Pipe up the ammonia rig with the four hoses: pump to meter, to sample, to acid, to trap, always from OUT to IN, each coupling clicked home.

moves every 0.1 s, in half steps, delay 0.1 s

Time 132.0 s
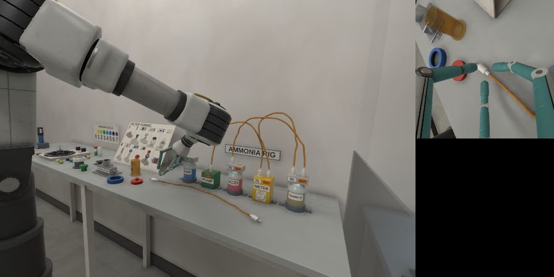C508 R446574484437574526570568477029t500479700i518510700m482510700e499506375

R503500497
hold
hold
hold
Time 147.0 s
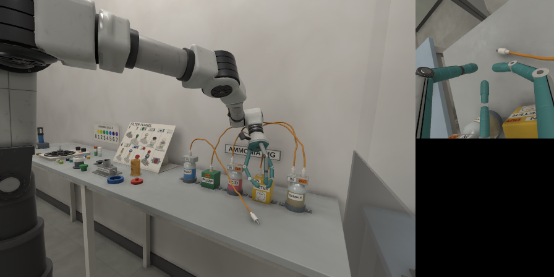C508 R551560411502577436497564577028t500480699i518511699m483510699e505473381

R460500482521462507500
R446508478521456507500e541466401
R438518478520456505500e533474408
R438526480516462504500
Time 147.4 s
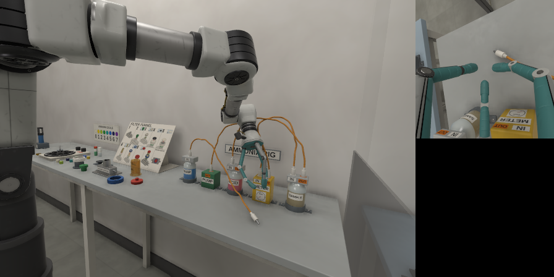C508 R547560410513584447478555581028t500480699i518511699m483510699e513467365

R448528483513472503500
R461526488509480502500
R473520491504486501500
R482512495502492501500
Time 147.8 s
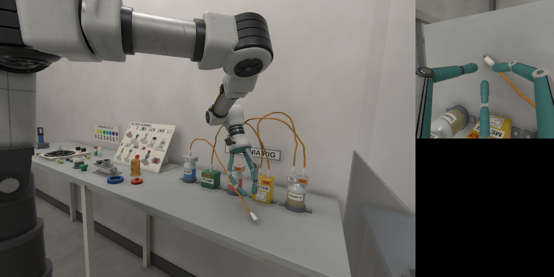C508 R539566407521588457462548579028t500480699i518511699m483510699e516465354

hold
hold
hold
hold
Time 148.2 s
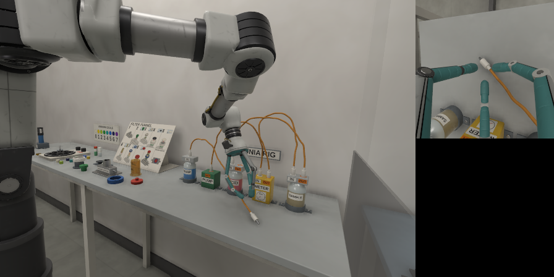C508 R537568407522588459458547578028t500480699i518511699m483510699e517465352

R505514495500496500500
R509534489500492500500
R514554484500488500500
R514560484502484499500
